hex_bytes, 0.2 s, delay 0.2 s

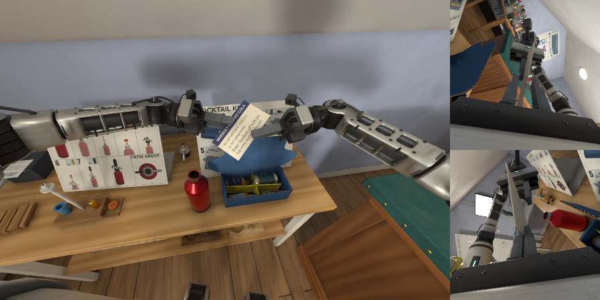R 81 253 303, -97 17 -19, 5 87 50, 1. L 10 241 335, 98 4 -19, -5 -87 -50, 24. Base. Camera 567, 0 72 70, 100 0 0

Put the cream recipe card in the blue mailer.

800800800800800800FED800801740800800800C73800800800
